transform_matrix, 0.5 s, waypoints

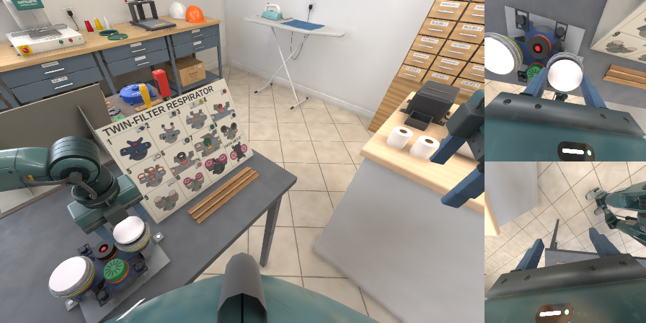R 334 -328 316, 0 1 -100, -91 41 1, 88. L 345 261 131, 0 0 -100, 72 -69 0, 64. Base. Head 0 45. Camera 111 0 570, 71 0 -70, 0 -100 0
right matrix: -0.410 -0.912 -0.003 0.334 -0.912 0.410 0.007 -0.328 -0.005 0.006 -1.000 0.316; gripper: 0.088
left matrix: 0.695 0.719 0.001 0.345 0.719 -0.695 0.005 0.261 0.005 -0.002 -1.000 0.131; gripper: 0.064
base: 0.000 0.000 0.000
head: 0.000 0.780

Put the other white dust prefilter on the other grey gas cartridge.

left matrix: 0.694 0.720 0.001 0.345 0.720 -0.694 0.006 0.263 0.005 -0.003 -1.000 0.120; gripper: 0.061
